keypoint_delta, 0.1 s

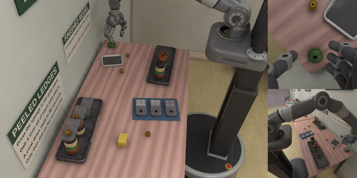R -101 930 1486, 1 100 -1, -78 0 -63, 68, tips 0 -46 176, 30 44 178, 0 45 178, -30 44 178. Base. Camera 1027, 1 69 72, 100 -2 0

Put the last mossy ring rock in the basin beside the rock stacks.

R475511518499501506494500498t500499500i500500500m500500500r500500500 B500500500
